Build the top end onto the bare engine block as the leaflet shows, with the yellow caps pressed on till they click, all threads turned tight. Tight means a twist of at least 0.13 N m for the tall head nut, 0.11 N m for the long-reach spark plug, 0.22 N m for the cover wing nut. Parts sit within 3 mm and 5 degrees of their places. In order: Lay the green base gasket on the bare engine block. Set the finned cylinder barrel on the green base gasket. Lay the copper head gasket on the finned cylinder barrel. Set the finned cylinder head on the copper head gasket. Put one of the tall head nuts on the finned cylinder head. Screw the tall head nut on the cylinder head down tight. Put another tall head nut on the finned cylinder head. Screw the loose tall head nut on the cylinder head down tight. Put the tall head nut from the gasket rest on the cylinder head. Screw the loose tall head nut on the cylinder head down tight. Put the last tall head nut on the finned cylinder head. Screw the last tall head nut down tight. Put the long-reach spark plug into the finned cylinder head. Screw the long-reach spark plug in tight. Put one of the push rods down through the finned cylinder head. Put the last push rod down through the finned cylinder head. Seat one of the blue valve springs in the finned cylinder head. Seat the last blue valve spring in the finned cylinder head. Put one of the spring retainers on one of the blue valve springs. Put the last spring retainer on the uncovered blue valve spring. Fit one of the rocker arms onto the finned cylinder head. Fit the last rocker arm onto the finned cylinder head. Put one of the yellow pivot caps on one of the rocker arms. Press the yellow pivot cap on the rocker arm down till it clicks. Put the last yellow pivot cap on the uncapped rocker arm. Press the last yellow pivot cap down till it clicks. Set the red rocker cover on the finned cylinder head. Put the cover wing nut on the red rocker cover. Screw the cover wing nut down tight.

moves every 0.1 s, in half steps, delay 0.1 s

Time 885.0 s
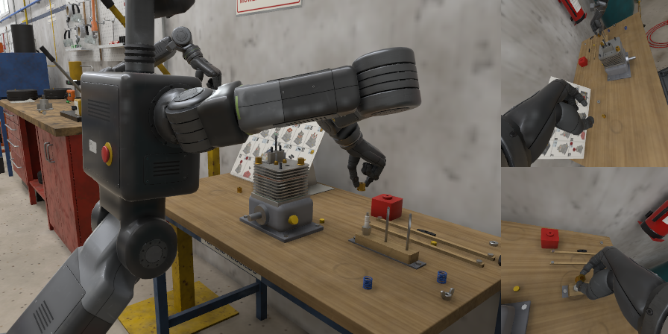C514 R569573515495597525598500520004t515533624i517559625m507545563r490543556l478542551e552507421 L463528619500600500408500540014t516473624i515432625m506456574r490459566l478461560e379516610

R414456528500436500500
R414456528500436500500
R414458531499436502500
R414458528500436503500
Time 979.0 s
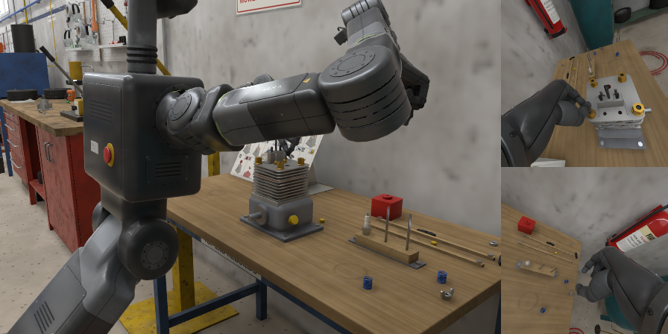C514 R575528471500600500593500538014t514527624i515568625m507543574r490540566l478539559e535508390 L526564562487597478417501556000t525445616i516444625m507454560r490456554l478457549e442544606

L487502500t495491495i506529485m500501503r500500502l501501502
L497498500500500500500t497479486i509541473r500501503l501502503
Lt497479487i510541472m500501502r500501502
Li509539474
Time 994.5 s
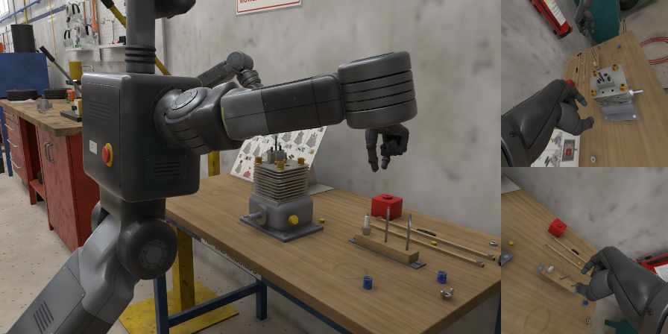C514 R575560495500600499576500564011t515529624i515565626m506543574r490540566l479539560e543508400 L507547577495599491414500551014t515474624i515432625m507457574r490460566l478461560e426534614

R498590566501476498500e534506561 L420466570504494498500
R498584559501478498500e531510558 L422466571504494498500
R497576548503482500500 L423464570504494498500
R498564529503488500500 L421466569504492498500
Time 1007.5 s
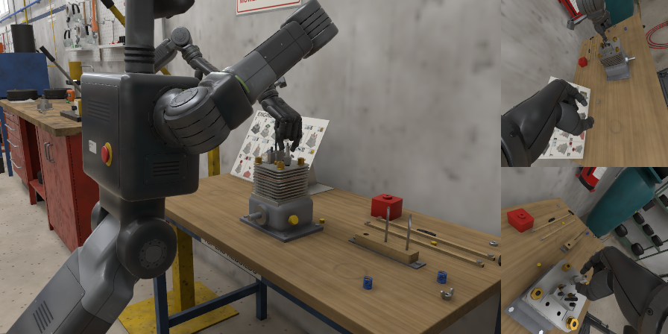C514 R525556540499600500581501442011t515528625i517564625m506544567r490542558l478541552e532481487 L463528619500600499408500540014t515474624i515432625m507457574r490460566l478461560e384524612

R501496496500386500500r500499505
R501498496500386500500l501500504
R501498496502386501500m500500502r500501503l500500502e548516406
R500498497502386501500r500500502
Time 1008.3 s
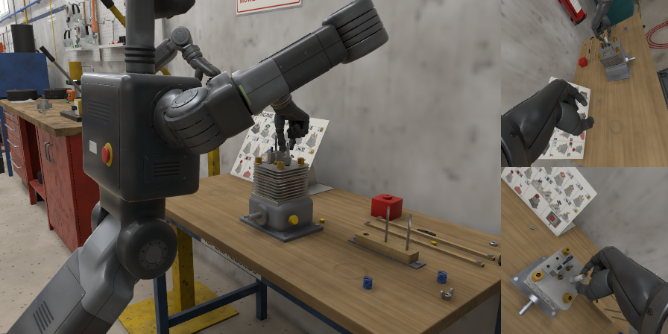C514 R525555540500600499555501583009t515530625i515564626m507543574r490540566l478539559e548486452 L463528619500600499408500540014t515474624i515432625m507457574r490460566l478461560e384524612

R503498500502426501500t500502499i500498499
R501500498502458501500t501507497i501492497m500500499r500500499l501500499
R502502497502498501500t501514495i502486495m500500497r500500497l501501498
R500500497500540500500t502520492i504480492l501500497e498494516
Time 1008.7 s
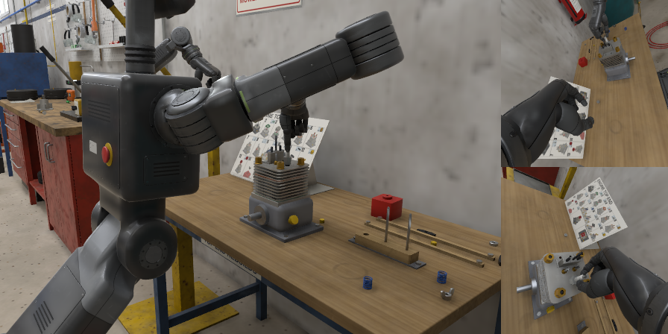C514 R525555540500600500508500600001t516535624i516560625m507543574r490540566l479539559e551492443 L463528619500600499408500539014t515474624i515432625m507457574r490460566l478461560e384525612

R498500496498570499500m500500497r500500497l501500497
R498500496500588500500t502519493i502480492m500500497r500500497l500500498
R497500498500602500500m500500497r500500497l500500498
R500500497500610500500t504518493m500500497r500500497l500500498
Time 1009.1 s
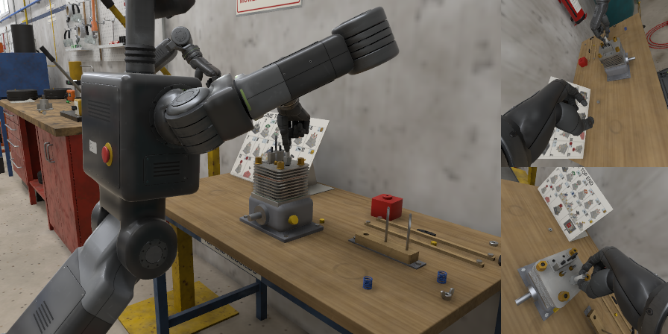C514 R525556540499600499547501588000t514538623i518558625m507543570r490540562l479539556e550489449 L463528619500600499408500539014t515474624i515432625m507457574r490460566l478461560e384524612

R500500497498612499500t505519493m500500497r500500497l500501498e455460604
R501500496500612500500
R500500497498612499500m500500497r500501498l500501498
R500500497500612500500
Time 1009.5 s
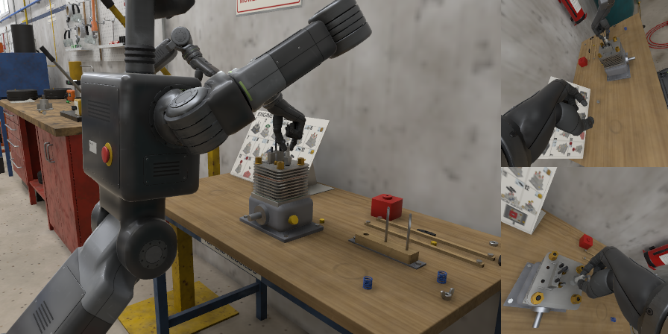C514 R525556540499600500595501530000t514537623i516558625m507543567r490540559l479540553e542482469 L463528619500600499408500540014t515474624i515432625m507457574r490460566l478461560e384525612

R498500499498614499500e455502584
R500500497500612500500t505520492m500501498r499501499l500501499
R498500499500612500500
R500500497500612500500
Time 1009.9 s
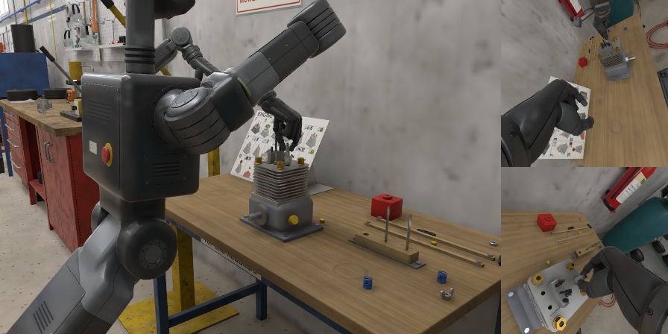C514 R525556540500600500584501445000t514537624i516558625m507544564r490541557l478541552e533483487 L463528619500600499408500540014t515474624i515432625m507457574r490460566l478461560e384525612

R501500498500612500500m500501499r500501499e486524539
R501500498500610500500
R501500498500610500500
R501500498500582500500
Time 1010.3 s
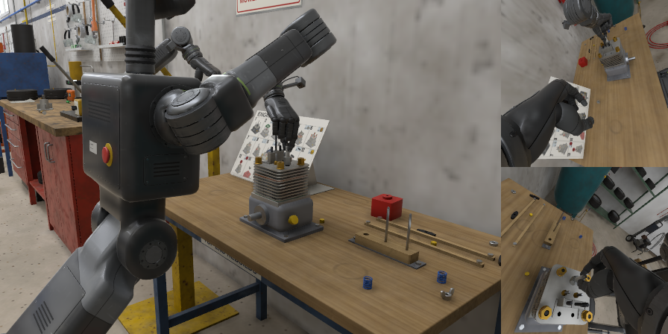C514 R525556540500600500529500404000t514537623i516558625m507545563r490542556l478541551e531487492 L463528619500600499408500540014t515474624i515432625m507457574r490460566l478461560e384525612

R501500498502542501500
hold
hold
hold
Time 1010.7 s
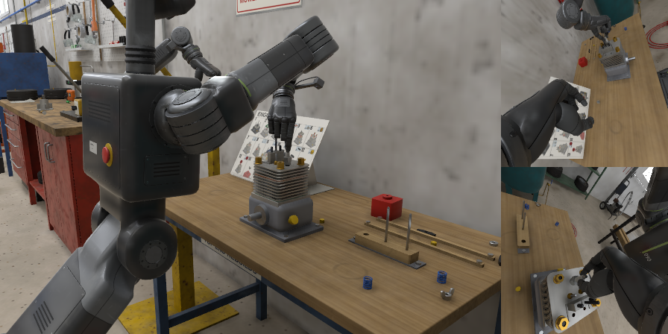C514 R525556540499600500492500400000t514537623i516558625m507545563r490542556l478541551e532490493 L463528619500600499408500540014t515474624i515432625m507457574r490460566l478461560e384525612

R498498499t504514495i502486495r500501500
R498496499501492498500t501504499i500496499
R498496499501456498500t500499500i500501500r500499500
R500498497500416500500t500498500r500499500e488480499
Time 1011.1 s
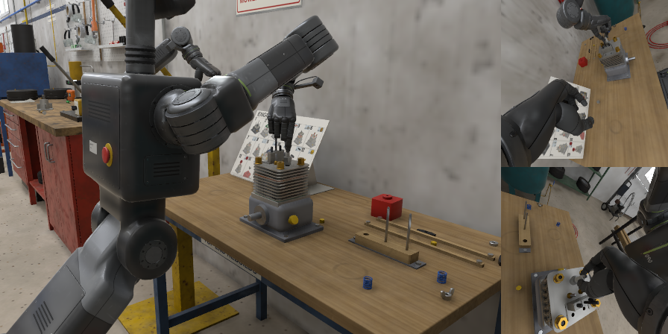C514 R525556540500600500497500400001t514536624i516559625m507545563r490543556l478541551e532490493 L463528619500600499408500539014t515474624i515432625m507457574r490460566l478461560e384525612

R498498496500394500500t500498500i500501500
R498496496500388500500t500497500i500501500
R499496494500388500500t500497500i500502499
R501498496500390500500i500502499e514474458
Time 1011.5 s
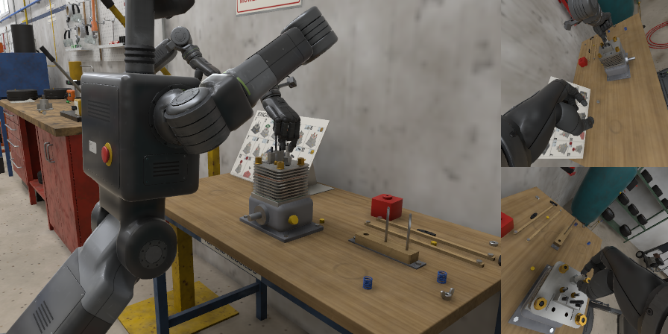C514 R525556540500600500565500424005t514534624i516562626m507545563r490541556l478541551e532485490 L463528619500600499408500539014t515474624i515432625m507457574r490460566l478461560e384524612

R501498496500390500500
R501498496500390500500t500498500m500498503r500499504l500499501
R501498496500388500500i500501501m500499503l501498505
R501498496500390500500t501498501m500499507r500499507l500499504e541502416
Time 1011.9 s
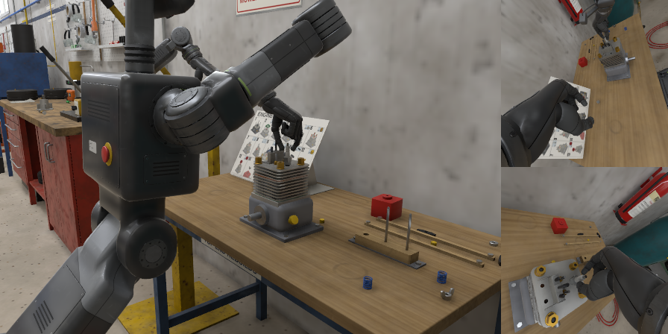C514 R525556540499600499600501492008t514531624i516563625m507544564r490541558l478541552e536481480 L463528619500600499408500540014t515474624i515432625m507457574r490460566l478461560e384524612

R501498496500388500500m500500504l500499503
R501498496500388500500r500500504l500500502
R500498497502390501500m499499504r500500502e545540399
R502498497502392501500t500503500i500497500m499500505r500500502l501500504
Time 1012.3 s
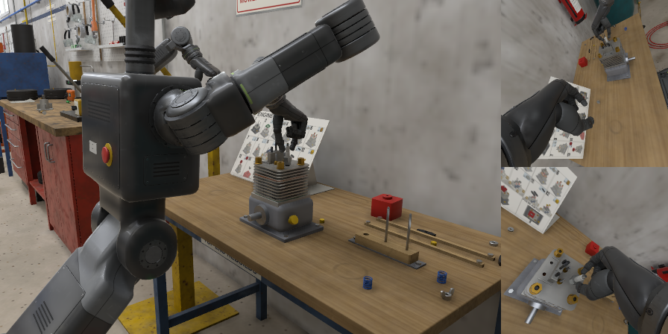C514 R525556540500600499576501565009t515530625i516564626m507544569r490540564l478539556e545484461 L463528619500600499408500540014t515474624i515432625m507457574r490460566l478461560e384525612

R502500497502400501500t500506500i500494500e524536421
R502500497502408501500e514528441
R503498500502428501500t500502499i500497499m500500501e506514465
R501500498500462500500t500507498i501491497m500500499r500500499l500500499
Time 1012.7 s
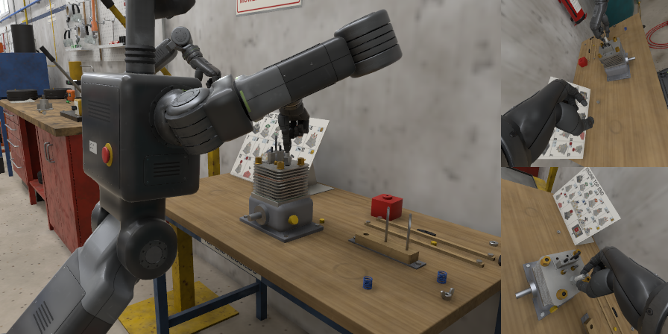C514 R525555540500600500518500598002t515535625i515561626m506544574r490540566l479539560e551491445 L463528619500600499408500540014t515474624i515432625m507457574r490460566l478461560e384525612

R501502498500502500500t501513495i502485494m500500497r500500497l500500497
R498502496499544502500t502520492i504481492
R498500496500572500500i504481492m500500497r500500497l501500497
R498500496500590500500t503519492i503480491m500500497r500500497l501501498e473454560
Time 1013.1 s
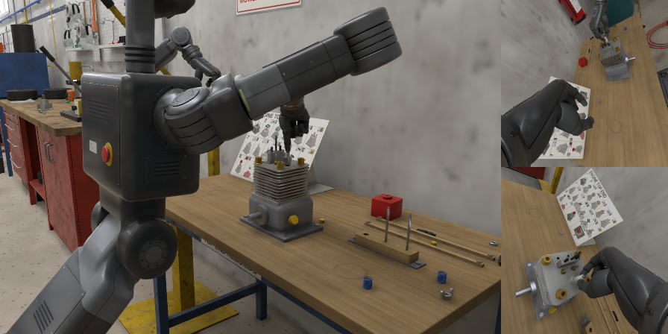C514 R525556540500600499527501596000t514537623i517558625m506544571r490540563l479539557e550490445 L463528619500600499408500539014t515474624i515432625m507457574r490460566l478461560e384524612

R497500498500602500500m500500497r500500497l501501498
R498500499500612500500t506518493m500500497r500500497l500500498
R500498497498612499500e449460604
R501498496498614499500t508519492i504481492m500500497r500501497l500500498
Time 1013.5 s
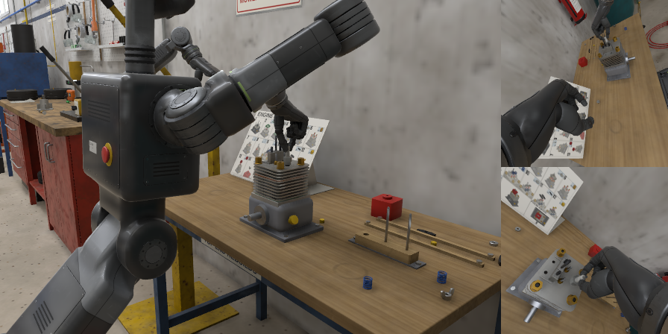C514 R525556540499600500583501555000t512537623i516557624m506544568r490540560l479540554e544482459 L463528619500600499408500539014t515474624i515432625m507457574r490460566l478461560e384525612

R500498497498614499500
R498498499500614497500m500500497l500501498
R499498502501612498500e456504582
R500498503500612500500t509519493i496481491m500501498r499501499
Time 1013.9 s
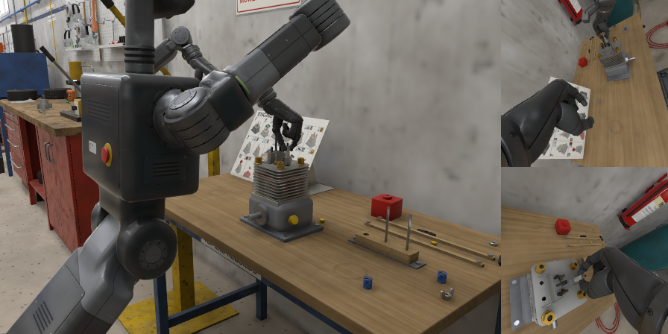C514 R525556540500600500598500480000t511539622i524555624m506544564r491541558l479541552e535478478 L463528619500600499408500540014t515474624i515432625m507457574r490460566l478461560e384525612

R500498503500612500500t512518493l500501499
R500498500499612502500
R500498500500612500500t514519493i499482492r500501499
R500498500502614501500
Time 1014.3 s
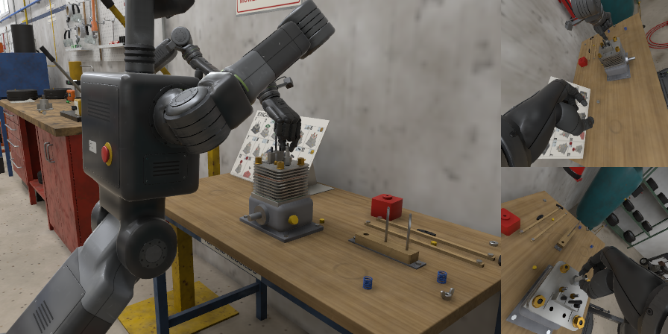C514 R525556540500600500555500417000t512538623i519557625m506545563r490542557l478542551e530482490 L463528619500600499408500539014t515474624i515432625m507457574r490460566l478461560e384524612

R500500500500610500500t512519493i501483493r500501499
R501500498499582502500t509518493i503483493e502514507
R503500500500540500500t506517494i503484494
R504498498502510501500t503516494r500501500
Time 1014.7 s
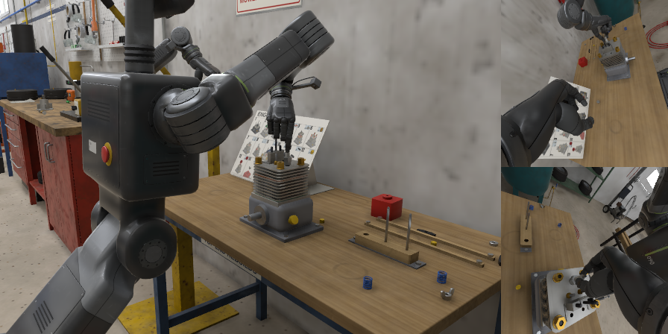C514 R524556540500600499494499400000t520537623i516558625m506545563r490543556l478542551e530487494 L463528619500600499408500539014t515474624i515432625m507457574r490460566l478461560e384524612

hold
Rt501515494
Rt501510496i502489496
Rt500502499i500497499
R501496498500488500500t501499500i500501500
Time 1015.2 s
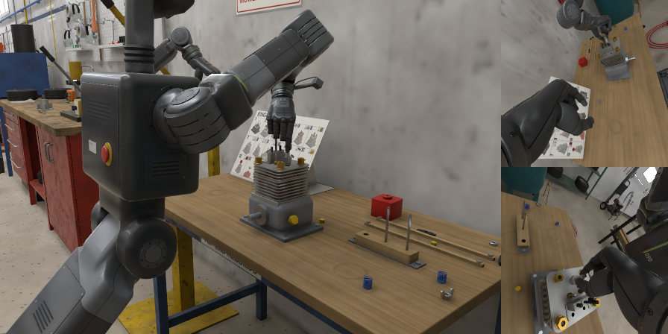C514 R525556540500600500492500400000t520537624i516559625m506545563r490543556l478542551e530487493 L463528619500600499408500540014t515474624i515432625m507457574r490460566l478461560e384524612

R501496498502448501500t501499500i500501500e498498499
R500496497502410501500t501498500i500502500
R500498497502390501500t500497500i500502500
R498496496501388498500t500496500i500504500
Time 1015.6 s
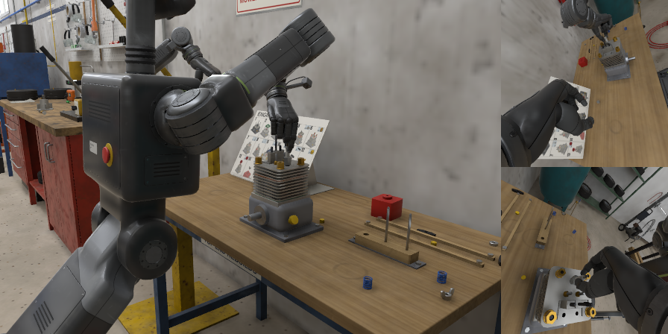C514 R525556540499600500534500406003t521535624i516561625m506545563r490543556l478542551e530486493 L463528619500600499408500540014t515474624i515432625m507457574r490460566l478461560e384525612

R498498496501388498500i500502500m500500501r500499500e508472466
R499498494500390500500t497497501m500501504r500499502l500500503
R501498496500390500500t496498501i499501500m500500505r500497504l500499504
R501498496500390500500m500499508r500498506l501497506
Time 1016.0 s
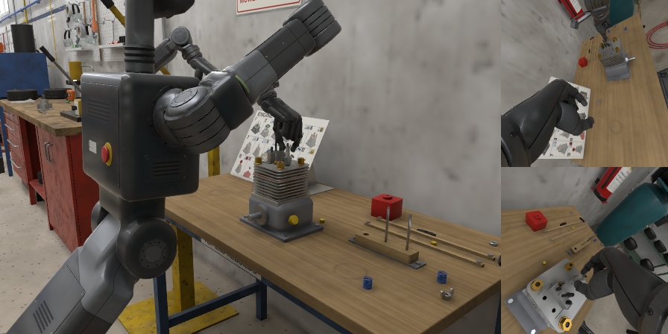C514 R525556540499600500591501458009t519531624i516563625m506545565r490542557l478542553e532481485 L463528619500600499408500540014t515474624i515432625m507457574r490460566l478461560e384524612

R501498496500390500500t497499500r500499503l501498504
R500498497500390500500m500500502r500500502l500500502
R500498497500390500500m500500502r500500502l500500502
R501498496500390500500m500500502
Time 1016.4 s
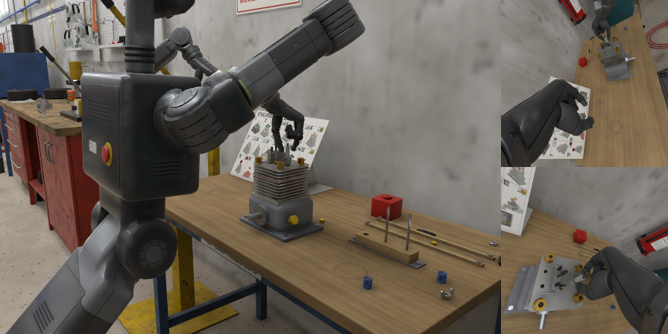C514 R525556540499600499594501534010t515530624i515565626m506544571r490540562l478540557e541481470 L463528619500600499408500540014t515474624i515432625m507457574r490460566l478461560e384524612

R502498497500390500500m500499503r500500502
R502498497502390501500t500504500i501496500m500500502r500500503l501500501
R502500497502400501500t500505500i501494500e523536422
R502500497502410501500t500505500e511522446
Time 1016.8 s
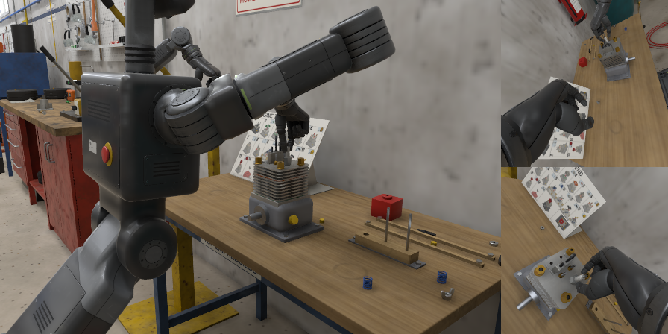C514 R525556540500600499544501590007t515531624i516563626m506543574r490540565l479539559e550489451 L463528619500600499408500539014t515474624i515432625m507457574r490460566l478461560e384524612

R503498500502436501500t500501499i500498499e504508468
R501500498502468501500t500505498i500493497m500500499r500500499l500500499
R500502497500512500500t501513496i502486495m500500497r500500497l500500497
R498500496500552500500t502520493i504480492
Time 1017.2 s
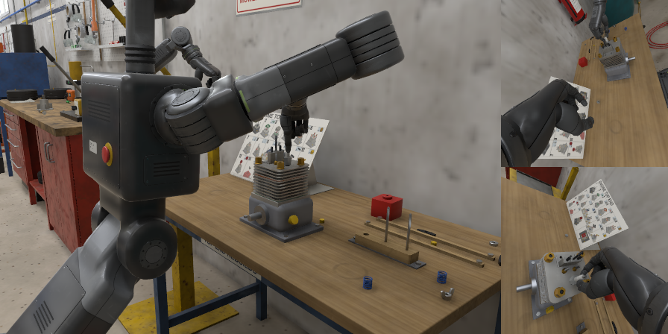C514 R525556540500600500509500600001t515535623i516559625m506544574r490540565l479539559e551492443 L463528619500600499408500539014t515474624i515432625m507457574r490460566l478461560e384524612

R498498496500576500500t502519493m500500497r500500497
R498500496500592500500i503480491m500500497r500500497l501501498e472454564
R497500498500604500500t504518493i501480491m500500497l501501498
R498498499500612500500m500500497r500500497l501501498
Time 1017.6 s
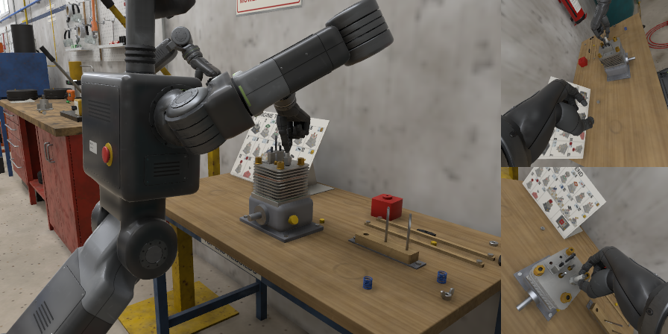C514 R525556540499600500559501581000t513538623i520557625m506544570r490540561l479540556e548486450 L463528619500600499408500540014t515474624i515432625m507457574r490460566l478461560e384524612

R498498499500614500500t507518493m500500497r500500497l500500498e448462606
R497498500498614499500t509518493i495482492m500500497l500500498
R497498500498614499500t512518493m500500497r500501497l500500498
R499498502500614497500t507516494i493487494m500500497l500501498
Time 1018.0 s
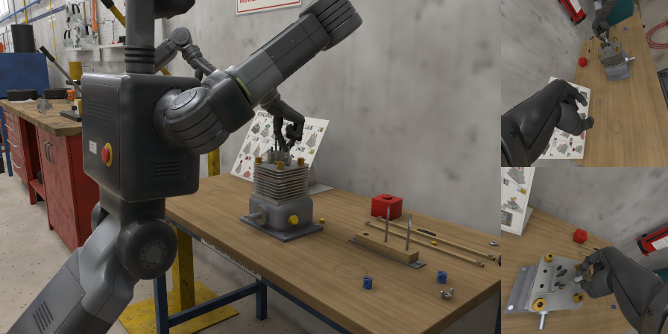C514 R525556540499600500599501516000t510540622i527551623m506544566r491540559l479540553e539478470 L463528619500600499408500540014t515474624i515432625m507457574r490460566l478461560e384525612

R502496501500614497500i492492496e457506580
R501496498498612499500t509511496m500501498r499501499
R499498492499614502500t511509497i498490495l500501499
R497498490499614502500t512507498i499492496r499502499e482526547
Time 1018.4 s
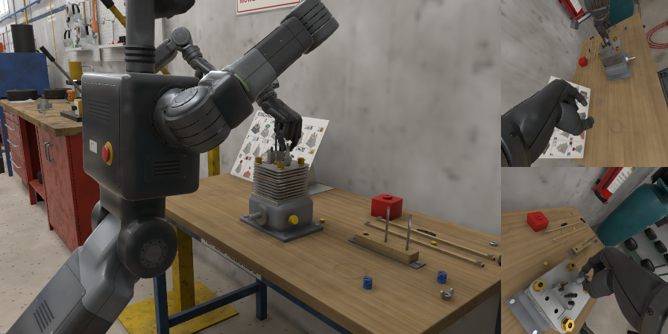C514 R525556541500600501581500441000t504540621i519553624m506545563r490541556l479541551e531479486 L463528619500600499408500539014t515474624i515432625m507457574r490460566l478461560e384524612

R496498492499614502500t512507499i499493497e492532537
R492496494499612502500t511511497i500492496e505538526
R494498498499608502500t509518494i502485493e509532514
R496498499499574502500t506519493i503482492
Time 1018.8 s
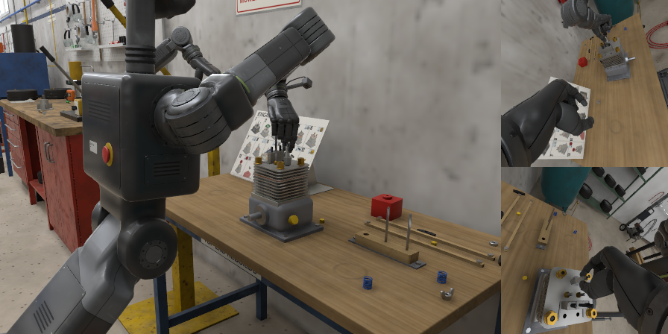C514 R525556540500600501516501401000t510537623i517557624m506545563r490543556l478542551e530485492 L463528619500600499408500540014t515474624i515432625m507457574r490460566l478461560e384524612

R496498499500534500500t504519493
hold
Rt503511496i497488495
Rt504511496i496487495
